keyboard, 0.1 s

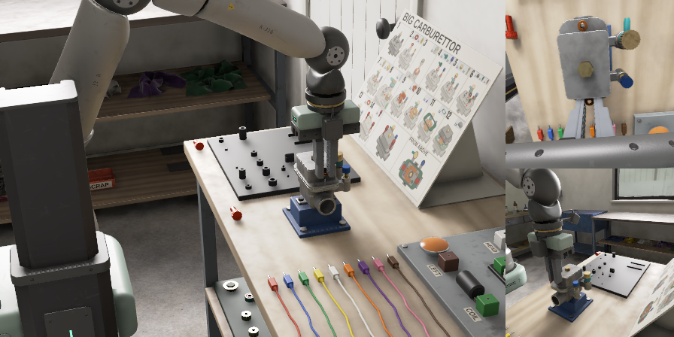R 106 668 1347, 0 100 0, 96 0 26, 10. Camera 1649, -2 44 90, 100 3 0

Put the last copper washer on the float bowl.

> f3 x2
